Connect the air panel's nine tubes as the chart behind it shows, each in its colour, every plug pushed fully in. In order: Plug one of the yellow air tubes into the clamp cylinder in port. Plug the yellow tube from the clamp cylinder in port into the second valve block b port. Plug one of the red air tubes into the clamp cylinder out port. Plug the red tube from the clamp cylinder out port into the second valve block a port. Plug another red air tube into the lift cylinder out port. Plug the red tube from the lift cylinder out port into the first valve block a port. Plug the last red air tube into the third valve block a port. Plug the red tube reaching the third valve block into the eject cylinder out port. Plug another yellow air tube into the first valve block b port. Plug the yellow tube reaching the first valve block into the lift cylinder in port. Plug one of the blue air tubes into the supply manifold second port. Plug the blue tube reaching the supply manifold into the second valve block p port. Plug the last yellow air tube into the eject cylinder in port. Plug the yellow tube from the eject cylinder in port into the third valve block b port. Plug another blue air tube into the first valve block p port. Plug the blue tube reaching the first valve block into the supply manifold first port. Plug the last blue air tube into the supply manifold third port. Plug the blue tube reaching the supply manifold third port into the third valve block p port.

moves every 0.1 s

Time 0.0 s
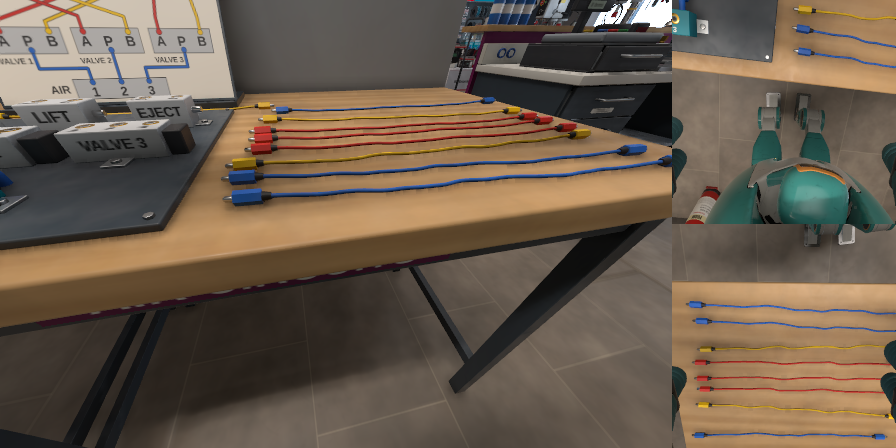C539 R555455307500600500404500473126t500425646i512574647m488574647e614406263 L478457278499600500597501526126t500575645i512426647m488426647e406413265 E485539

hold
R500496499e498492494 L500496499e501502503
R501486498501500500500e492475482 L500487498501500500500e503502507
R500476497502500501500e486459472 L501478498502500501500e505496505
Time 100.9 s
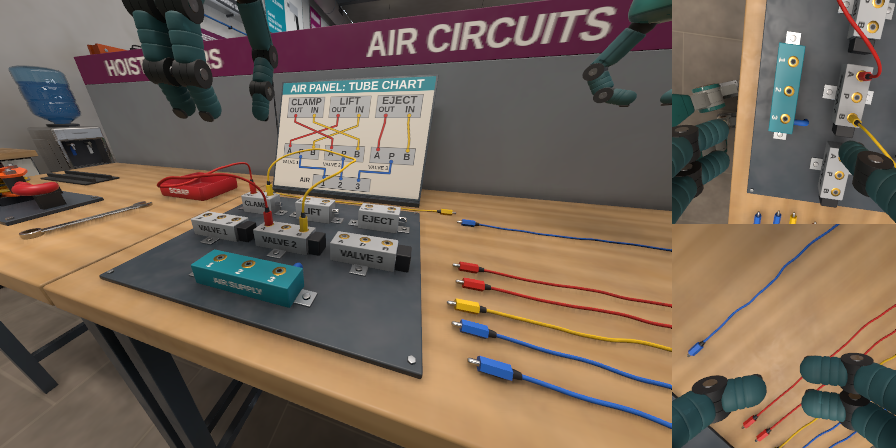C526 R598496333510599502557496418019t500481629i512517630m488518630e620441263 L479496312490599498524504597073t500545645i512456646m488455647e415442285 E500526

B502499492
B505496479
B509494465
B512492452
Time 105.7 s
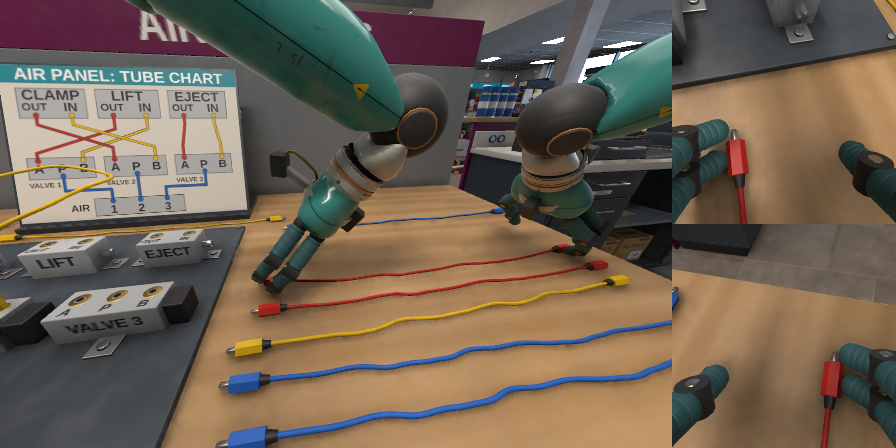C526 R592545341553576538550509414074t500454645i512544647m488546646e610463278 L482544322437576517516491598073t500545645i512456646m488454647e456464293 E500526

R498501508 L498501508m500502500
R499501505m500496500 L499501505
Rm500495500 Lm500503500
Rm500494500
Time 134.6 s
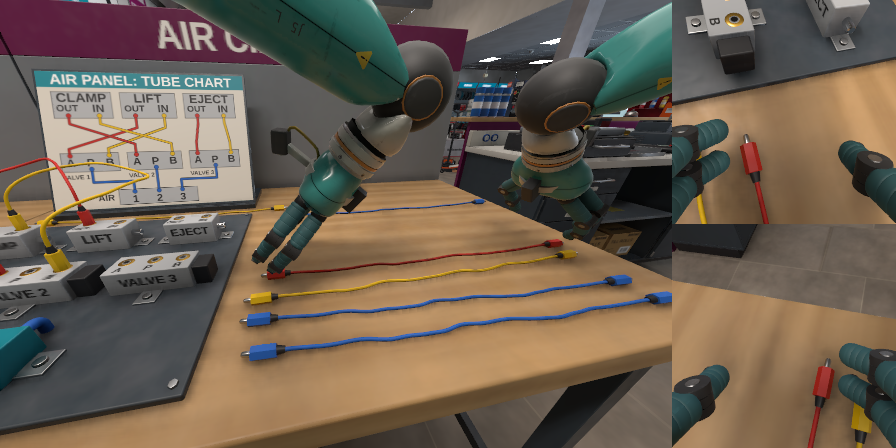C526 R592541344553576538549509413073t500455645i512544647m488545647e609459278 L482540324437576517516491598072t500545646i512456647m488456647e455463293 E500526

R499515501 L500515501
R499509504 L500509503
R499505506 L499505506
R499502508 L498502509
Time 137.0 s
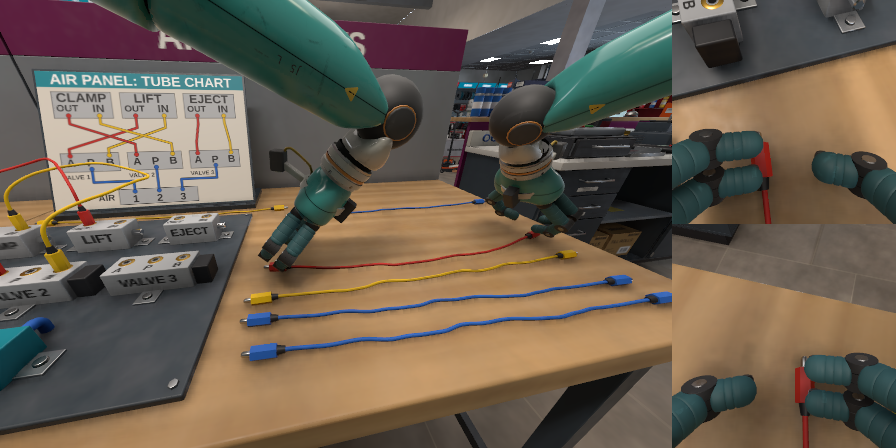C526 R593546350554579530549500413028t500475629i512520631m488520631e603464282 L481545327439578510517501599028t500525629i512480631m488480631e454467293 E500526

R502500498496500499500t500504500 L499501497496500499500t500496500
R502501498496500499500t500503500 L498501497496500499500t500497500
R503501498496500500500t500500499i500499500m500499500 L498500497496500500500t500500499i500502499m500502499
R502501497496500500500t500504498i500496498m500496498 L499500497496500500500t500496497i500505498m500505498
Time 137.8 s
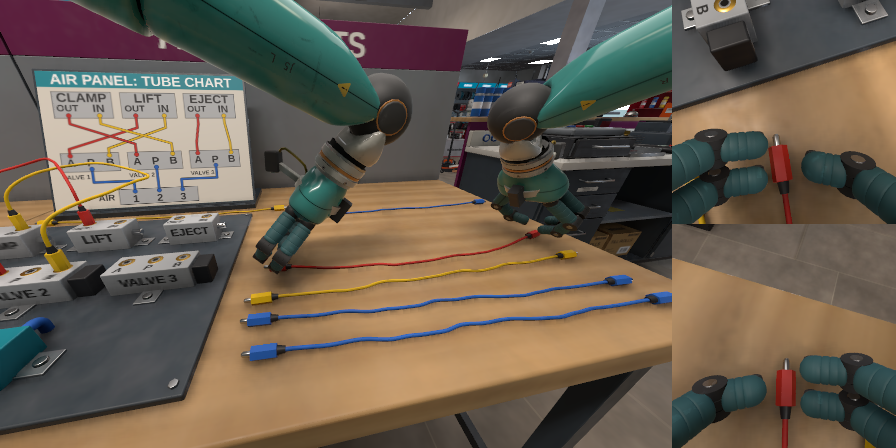C526 R595546348555581521550488414019t500481629i512517630m488517630e602464283 L479545324441580500517512598019t500519629i512482631m488483631e452468293 E500526

R502501498497500499500 L498500497497500500500
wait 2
R500500500
hold
R500500500500499500500
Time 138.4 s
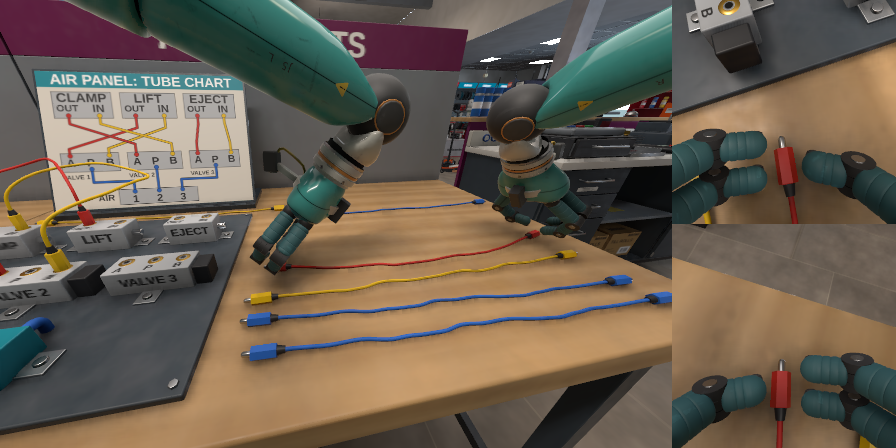C526 R595546348556581519549486414020t500481629i512518631m488518630e602464283 L479545323441580499517514598020t500519630i512482631m488483631e452468294 E500526

R499500500500495500500
R499500500500491500500
R499499500500489500500e507492495
R499500500500487500500
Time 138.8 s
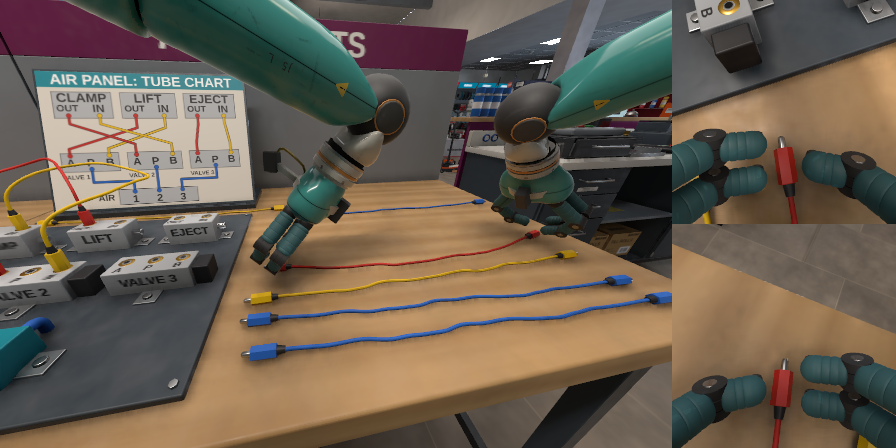C526 R595546348554581524557486419020t500481629i512518631m488518630e604462282 L479545323441580499517514598020t500519630i512482631m488483631e452468293 E500526

R498500500500488500500
R499500499500490500500
R499499500500494500500
hold
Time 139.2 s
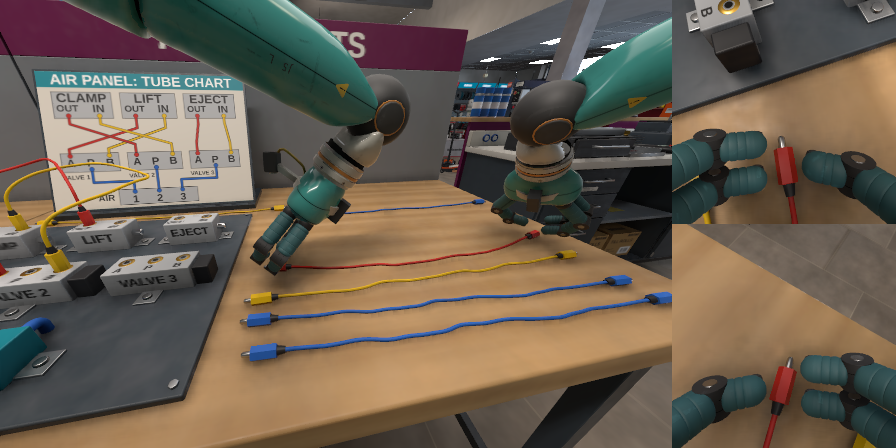C526 R594546348549581533570486430020t500481629i512518631m488518630e607460279 L479545323441580499517514598020t500519630i512482631m488483631e452468293 E500526

hold
hold
R500503500 L502503500500507500500
R500507500 L503505500500513500500
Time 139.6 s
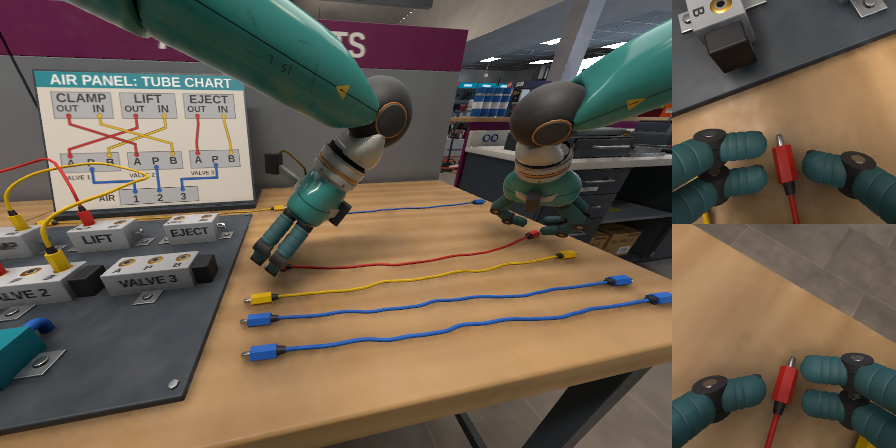C526 R594547348549581533570486430020t500481629i512518631m488518630e607461279 L480546323441580503524514596020t500519630i512482631m488483631e452468293 E500526

R500509500 L502507500500510500500
R500508500 L501508501
R500508500 L500509500
R500507500 L500507500
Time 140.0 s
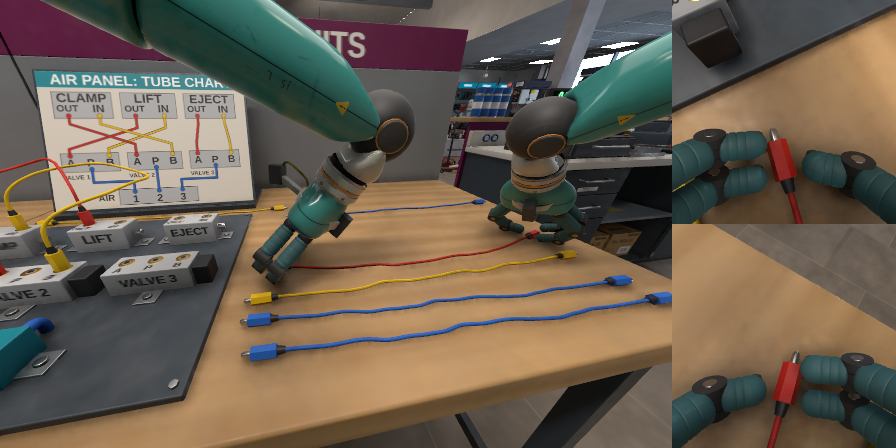C526 R594550348549581533570486430020t500481629i512518631m488518630e606463280 L480549323441580506529514595020t500519630i512482631m488483631e452469293 E500526

R500504500 L500504500
hold
Lm500499501
hold
Rt500505500i500496500m500497501 Lt500495500i500504500m500503501
R499502500i500495500m500496501 L501501500i500505500m500504501
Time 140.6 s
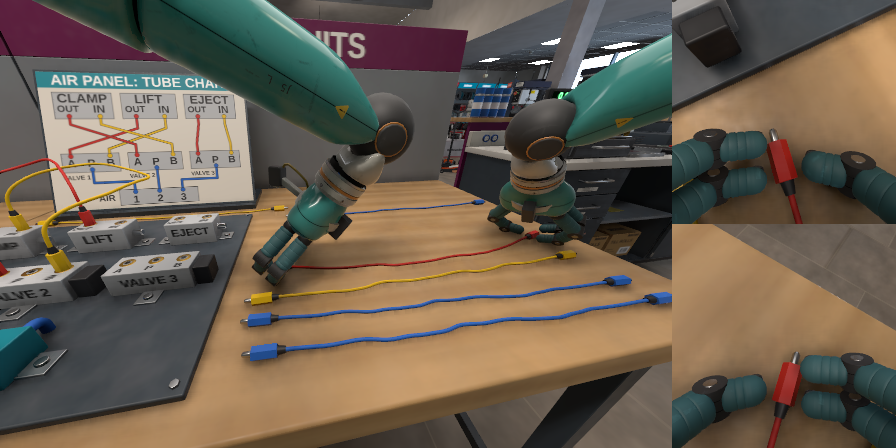C526 R594551348549580533570486430018t500482629i512517631m488517629e606463280 L480550323441580506529514595018t500518630i512483631m488483630e452470293 E500526

R499501500t500505500i500495500 L502500500t500495500i500505500
Rt500503500i500495500m500496501 Lt500497500i500505500m500504501
Rt500503500i500495500m500496501 L501501501t500497500i500505500m500505501
Rt500503500i500495500m500496501 Lt500497500i500505500
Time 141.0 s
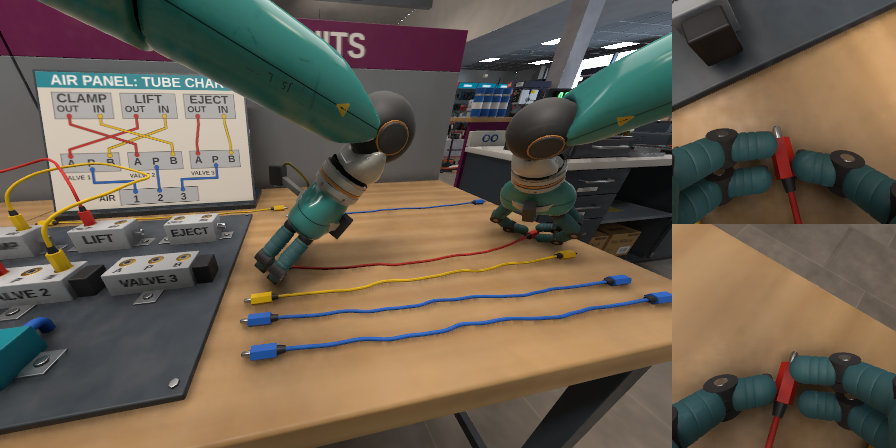C526 R594550348549581533570486430009t500487630i512511631m488515630e606463280 L480550323441581506530514594009t500513630i512488631m488486630e452469294 E500526

Rt500503500i500495500m500495501 L500502501t500501499i500500499m500505500
Rt500504500i500495500m500495500 Lt500501499i500500499m500505500
Rt500501500m500498500 L500502502m500505500
R499502501t500505496i500496497m500495497 L500501502
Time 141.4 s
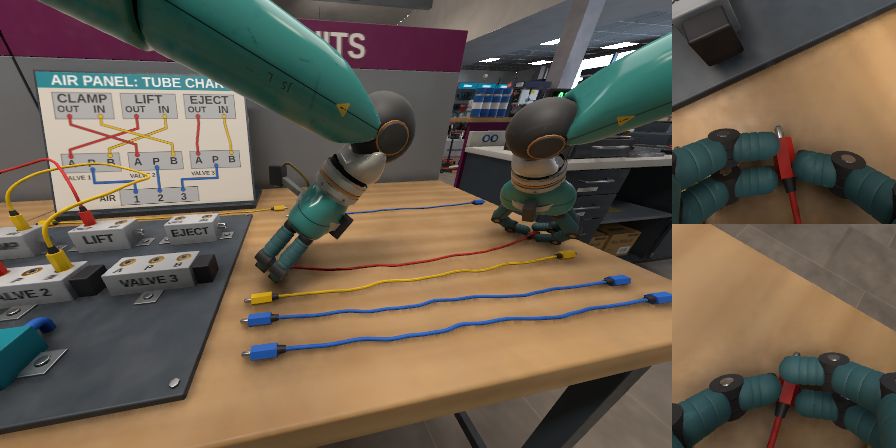C526 R594550348549581533570486430002t500490630i512505631m488514631e606463280 L480550323441581506530514594007t500514629i512489631m488490630e452469294 E500526

R499501501t500510491i500493494m500490494 Lt500497498i500502499m500501499
R499498501t500515488i500490492m500485492 L500499501t500490494i500508496m500506496
R499495501 L500497501t500484490i500512493m500511493
R499489500499499502500t500513492i500494497 L500493500500500500500m500513493
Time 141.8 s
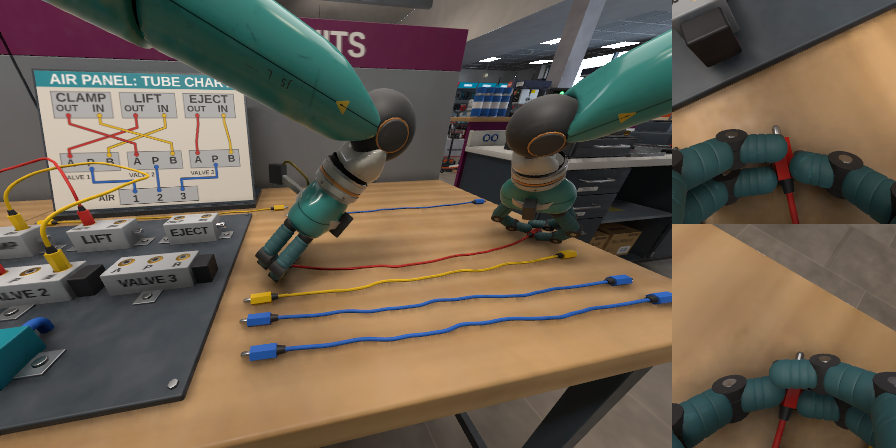C526 R594550348549581533570486430000t500492628i512500627m488514630e606462280 L480549323441581506530514594004t500512629i512494628m488489630e452469293 E500526

R499484499496499505500t500509495i500496499m500487494 L500490500500500499500t500489494i500504499m500512494
R497482498491500511500t500505497i500499500m500490496 L501488500499500496500t500494496i500498502m500511495
R494480497487500517500t500506496i500498499m500489495 L502488500498501492500t500495497i500497502m500510495
R492478497486499520500t500508494i500497498m500488494 L504486500498501487500
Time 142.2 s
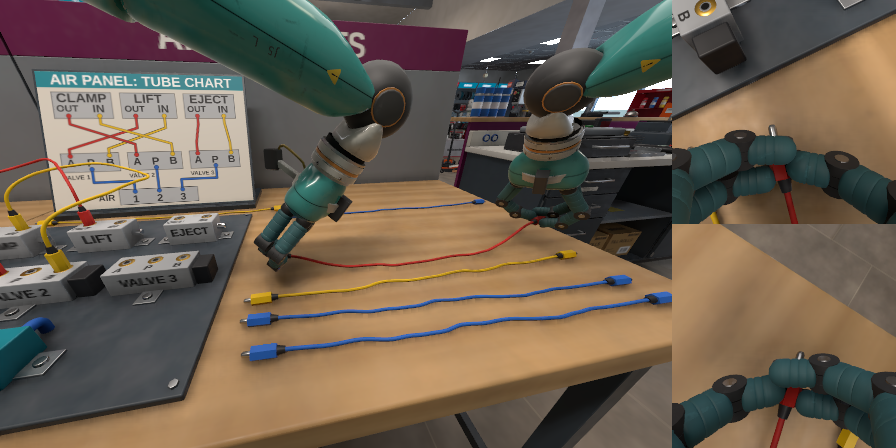C526 R592541347536591523573489432000t500492629i512500628m488514631e610458277 L481544323446584506531513594000t500510629i512498626m488488631e448465294 E500526

R490478497486499521500t500510493i500496497m500486493 L506485501498501483500i500499501m500510495
R482480499488501520500m500487493 L506484501497501482500
R474481501492505518500t500509495i500496498m500487494 L505484501497501482500
R464483504497509514500t500507496i500498499m500489495 L504485501497500482500t500494496i500501500m500511495
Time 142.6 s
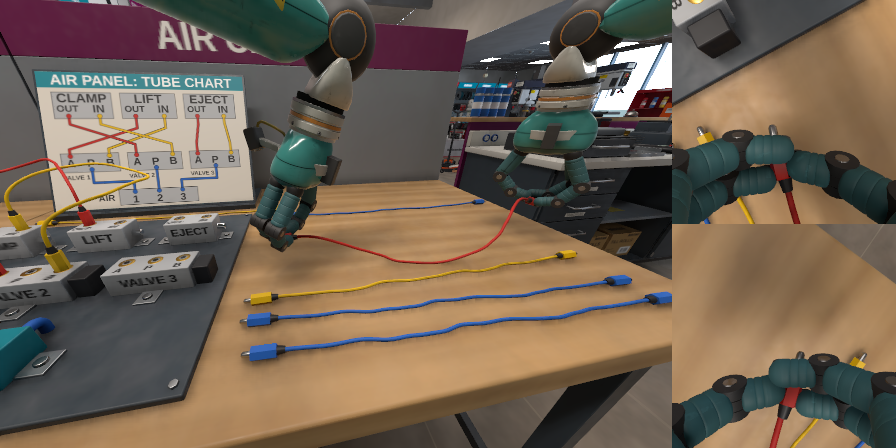C526 R584532346508599507573499432000t500492629i512500628m488514631e610456276 L484537323470595503535508593001t500510629i512497627m488488631e435460293 E500526

R458484506500512511500t500506496i500499499 L502485501497500482500t500492495i500502499m500512494
R454485507501513511500e487494509 L494484503498500483500t500490493i500503498m500513492
R454484507502514511500 L486482506500499485500t500494495i500500501m500511494
R454485507502514510500t500508495i500497498m500488494 L479482508501498487500t500495496i500498501m500510494
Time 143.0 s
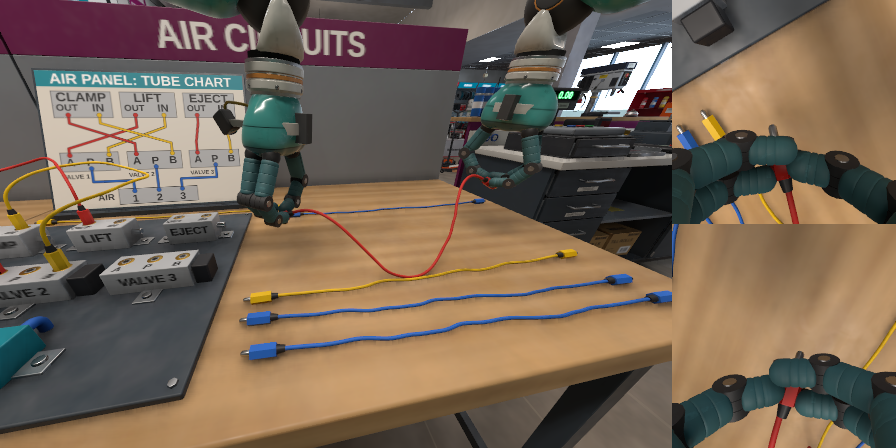C526 R564525349492599508557511419000t500492629i512500628m488513631e605454280 L482530325495600501536501593000t500510629i512499626m488489631e419459290 E500526

R455484507503513510500t500510494i500496498m500487493 L474481509501498488500e461492484
R454485507503513511500t500511493i500495497m500486492 L472482509501498488500
R454484506502513511500 L472482510502497488500
R454485506502514511500i500495497m500485492 L472482510502497488500
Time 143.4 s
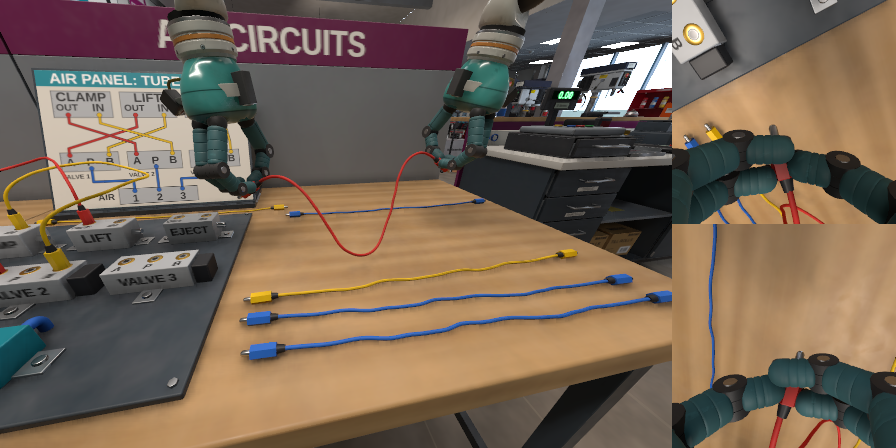C526 R543517352479597514537521410000t500492629i512500628m488514631e599452283 L471522329513599503532493594001t500511629i512497627m488489631e403456283 E500526

R454485507502514510500 L472482510501497487500t500492495i500501500m500511494
R455484507502513510500 L472482510501498488500t500491494i500503499m500512493
R454484507503513511500 L471482510502498488500t500490493m500513492
R454485506503513511500 L472482509502497488500t500490494m500513493
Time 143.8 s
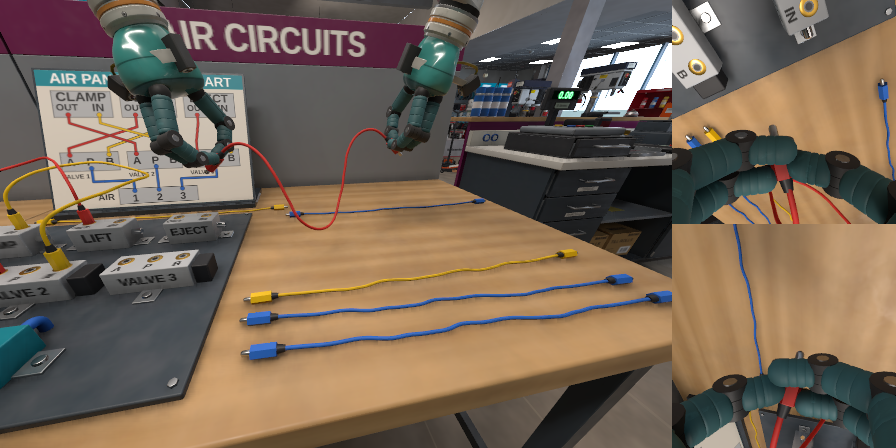C526 R523510355468592522514528405000t500492629i512499628m488513631e592451287 L459513333531595506527485595000t500511629i512499626m488489631e390456274 E500526

R454485506502514511500 L472482509502497488500t500493496i500499501m500511494
R454484507502514510500 L472482510502497488500
R454485507502513510500e475491505 L472483510501498488500
R454484506503513511500 L472482510502498488500t500491495i500501500m500513493
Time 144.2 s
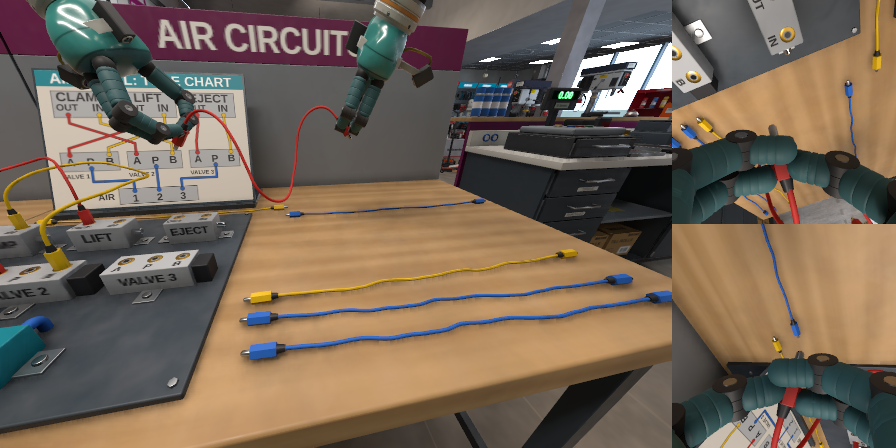C526 R502504358460586532490531405000t500492629i512499628m488513631e582448289 L447505338548587510519479596000t500511629i512499626m488489631e383457266 E500526

R454484506503514511500 L472482509502497488500t500490494i500502499m500514492
R454485506502514510500 L472483509502497488500t500489493i500503499m500515492
R454484507502514510500 L472482510502497488500t500490494i500502500
R455485506503513510500 L473483509502498488500t500493496i500499501m500512494
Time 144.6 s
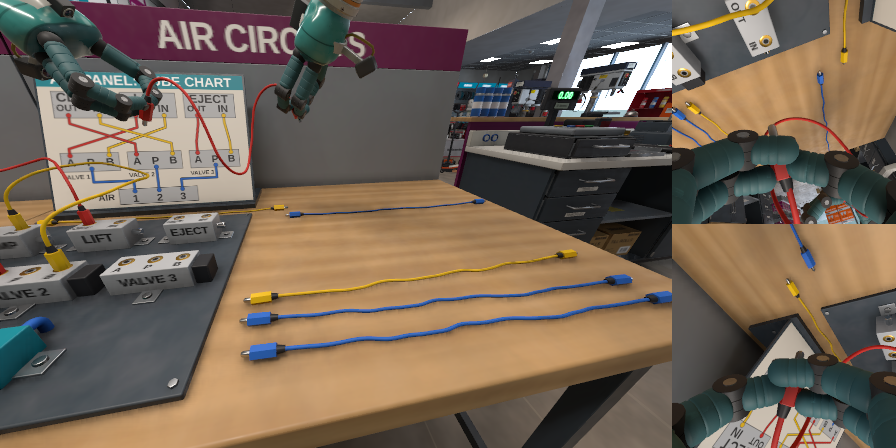C526 R482497361455578544465530411000t500492629i512499628m488513631e568445291 L435497342562577515510473596000t500510630i512500627m488489631e378459261 E500526

R457485505503512510500 L475484508501498489500
R467488504502510508500 L480488507501498491500t500491494i500500499m500514492
R477492503501507506500 L487491505501499494500t500489492i500502498m500515491
R489496502501504503500 L494496503500499497500t500490493i500502499
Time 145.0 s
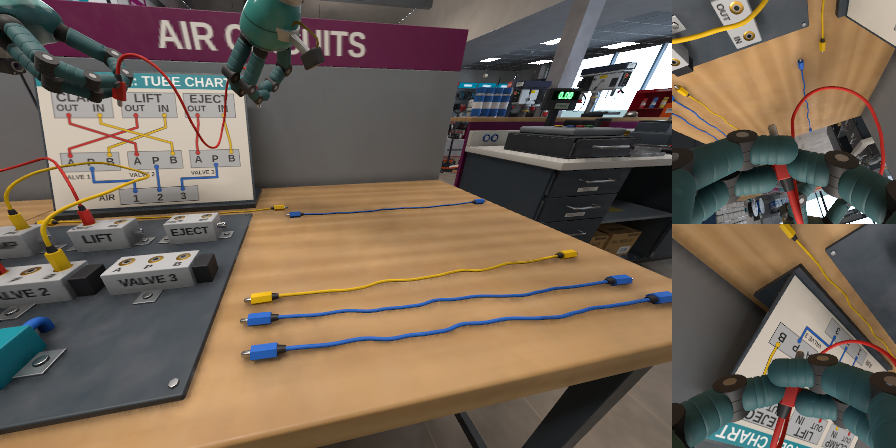C526 R468492363454572552450528418000t500492629i512499628m488513631e556444291 L427492345571568518504470595000t500510630i512499627m488489631e378460260 E500526

R497499501 L499499501t500493495i500499501m500512493
L501500500500500500500
hold
Lt500492495i500501500m500513493
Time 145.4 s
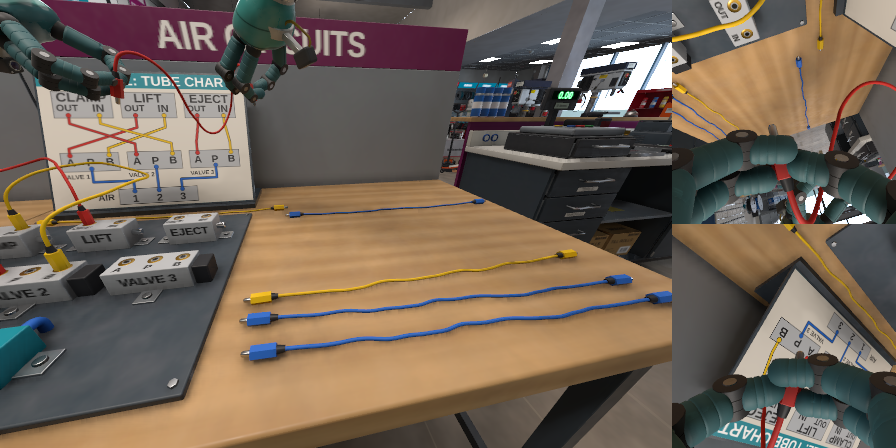C526 R466491363454571554448527419000t500492629i512499628m488513631e555444291 L426491345572567518504470595000t500511630i512499627m488489631e377461260 E500526

Lt500490494i500502499m500514492
Lt500488492i500503498m500516490
hold
Lt500492495i500499500m500513492
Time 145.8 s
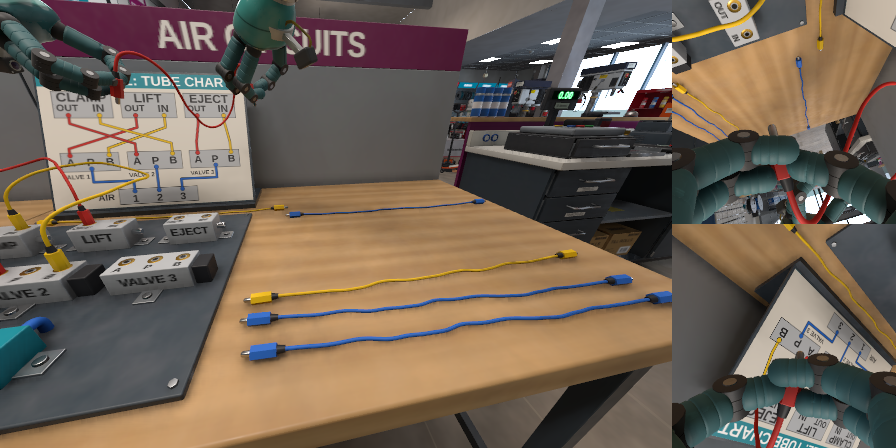C526 R466491363454571554448527419000t500492629i512499628m488513631e555444291 L426491345572567518504470595000t500510630i512500626m488489631e377461260 E500526

Lt500493496i500499501m500513493
Rt500511494m500485491
B500500501
B497500510
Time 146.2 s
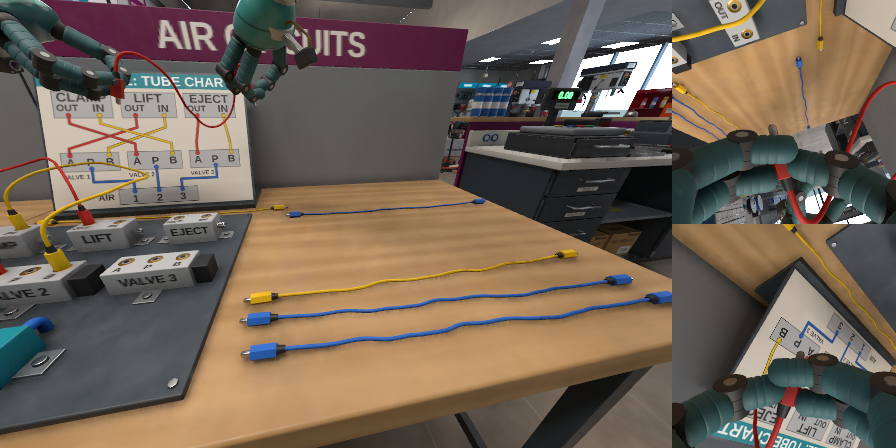C526 R466491363454571554448527419000t500492630i512500629m488513631e555444291 L426491345572567518504470595000t500511630i512499627m488489632e378461260 E500526

B491499526
R499499498 B486497543
B483496552
Lt500491494m500513492 B483497550
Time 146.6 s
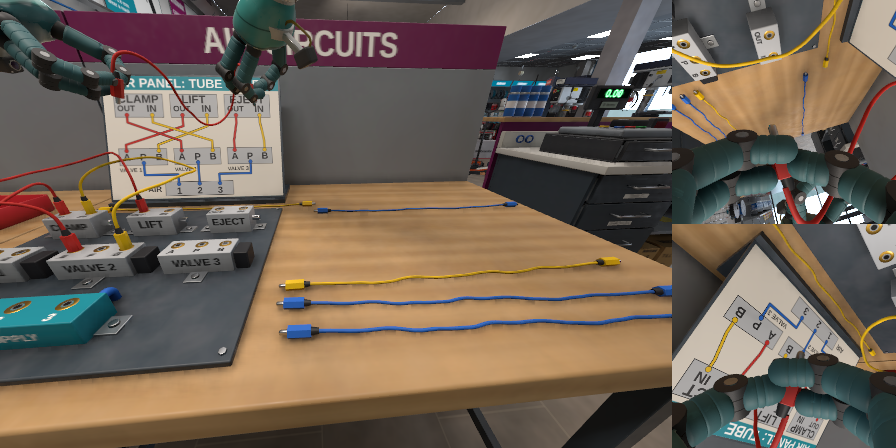C526 R466491363454571553448527419000t500492630i512500629m488513631e556444291 L426491345572567518504470595000t500511630i512499627m488489632e378460260 E500526

Lt500490493i500502499m500514491 B486498540
Lt500488492m500516490 B492499522
Li500502499
L501501502i500502498
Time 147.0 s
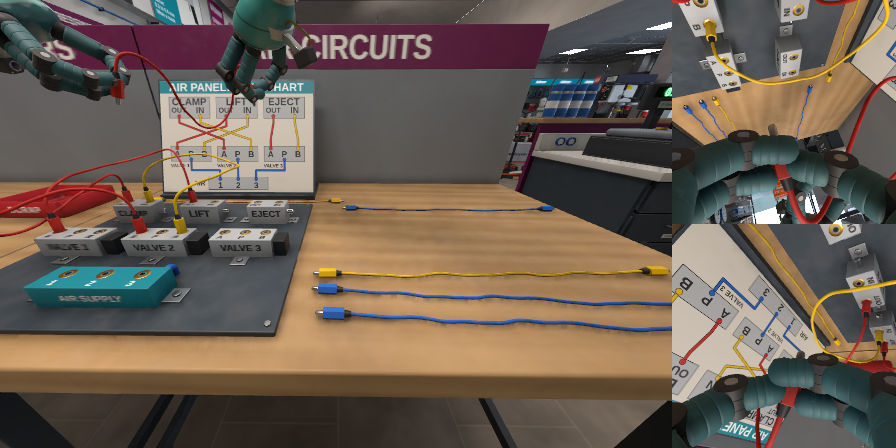C526 R466491363454571554448528419000t500492630i512500629m488513631e555444291 L426491345572567518503470595000t500510630i512500627m488489632e378461261 E500526

hold
Lt500491494i500501500m500515491
Rt500508495i500496497 Lt500493496i500499501m500513492
Rt500505497i500498498m500487492
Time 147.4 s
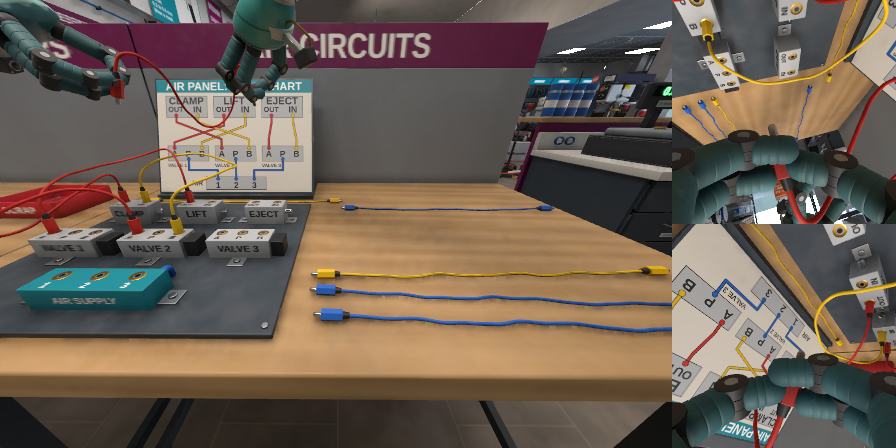C526 R466491363454571554448527419000t500492630i512500629m488513631e555443291 L426491345572567518504470595000t500510630i512500627m488489632e377460260 E500526

Lt500492495m500514491
Rt500506497 Lt500490494i500502499m500515490
Rt500508495i500496497m500486491 Lt500489492i500503498m500516488
Rt500510494i500495496m500484490
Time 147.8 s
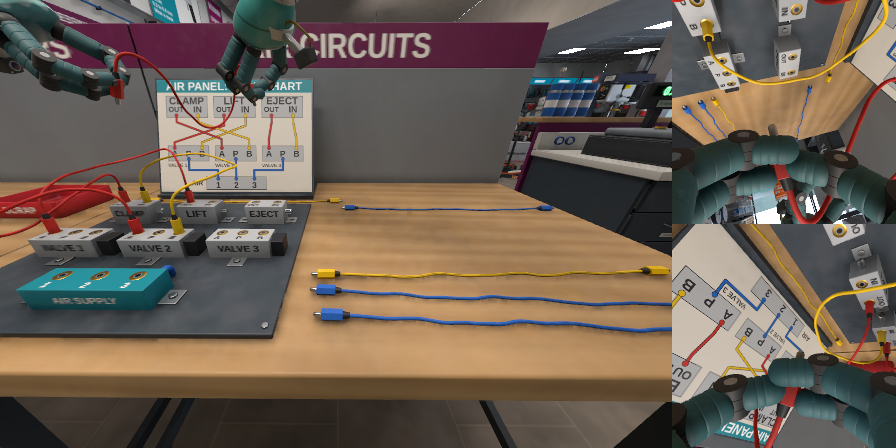C526 R466491363454571554448527419000t500492630i512500628m488513631e555444291 L426491345572567518504470595000t500510630i512500627m488489632e377461260 E500526

R499505500 L501505501t500489493
R498513500 L504512503
R496525501 L506521505
R493534501 L508527506
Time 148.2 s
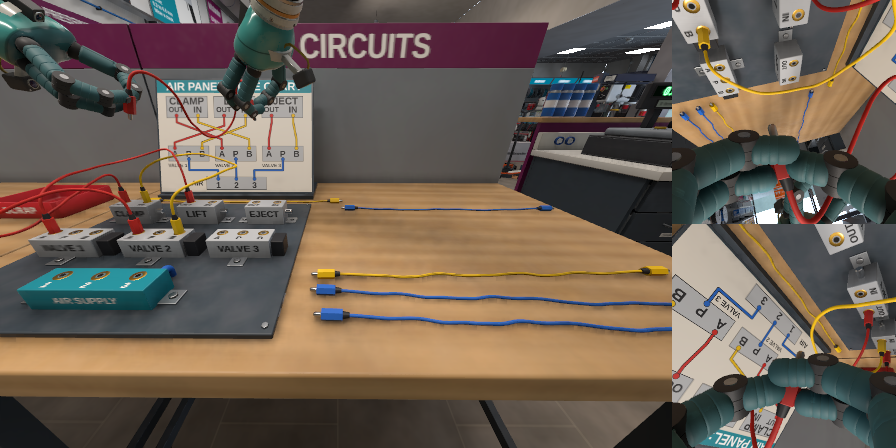C526 R464499363454571553448527419000t500492630i512500628m488513631e554446291 L428498347572567518504470595000t500510630i512500627m488489632e378463261 E500526

R492541501501500499500 L507524506
R492542502 L505514504
R492543501 L502506501
R492542501500499500500
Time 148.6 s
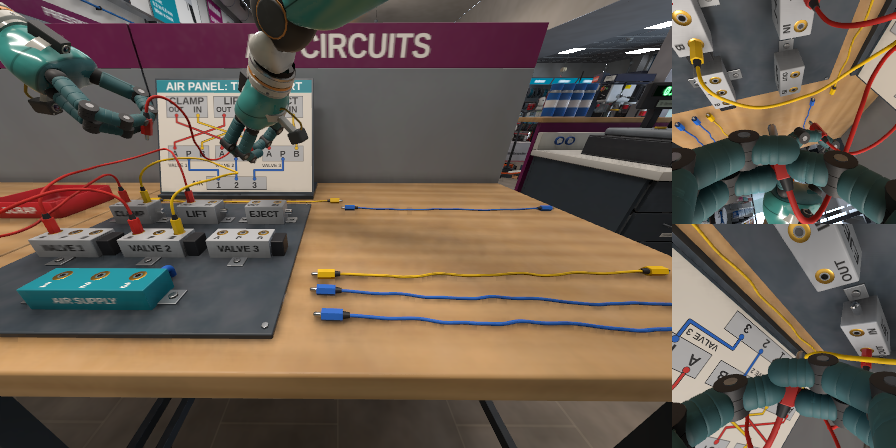C526 R461518364454571554448528419000t500492630i512500628m488513631e550457293 L430504348572567518504470595000t500510630i512500627m488489632e379466263 E500526

R494538500 L500500500
R497532500501500500500 Lt500491495i500501500m500515490
R499523500 Lt500493496i500499501m500514491
R499515500
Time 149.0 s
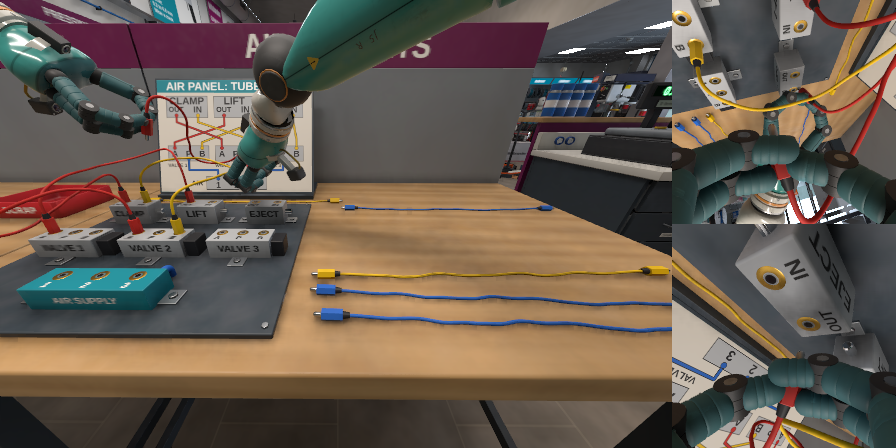C526 R459530364454570554449529419000t500492630i512500628m488513631e546465293 L430503348572567518504470595000t500510631i512500627m488489632e379466263 E500526

R500508501 Lt500491494i500500499m500515490
Lt500489493i500502499m500516489
Lt500489492i500502498m500517488
Lt500491494i500501500m500515490
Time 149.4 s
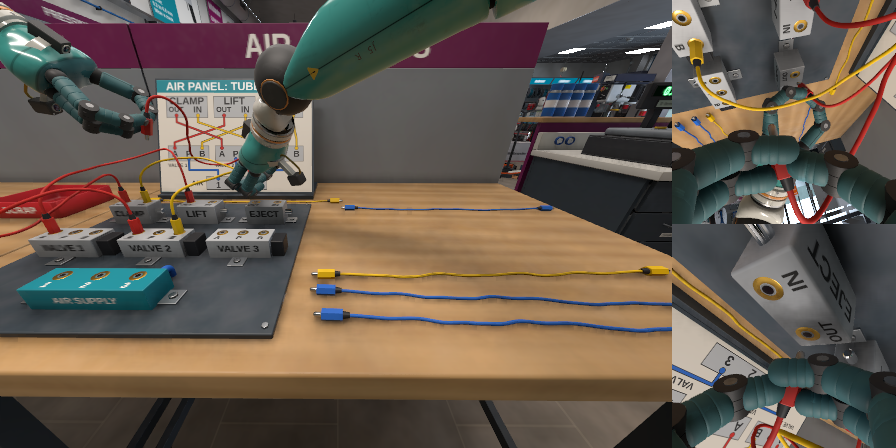C526 R459531364454570554449529419000t500492630i512500628m488513631e546467292 L430503348572567518504470595000t500510630i512500627m488489632e379466263 E500526

Lt500493496i500499501m500514491
R499502500
R499506500500500499500 Lt500492495i500499500m500514490
R499509500 Lt500490493i500501499m500516489
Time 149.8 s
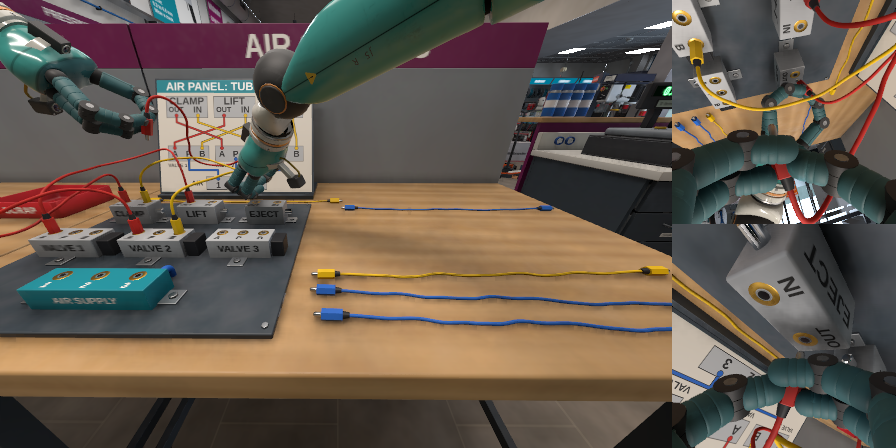C526 R459533364455571554449529419000t500492630i512499628m488513631e545468292 L430503348572567518504470595000t500510631i512499627m488489631e379466263 E500526

R499508500 Lt500488492i500503498m500517488
R500507500 Lt500490493i500501499m500515489
R500505499 L500500500t500493496i500499501m500514491
R501505498t500511494i500494496m500483489e500498500
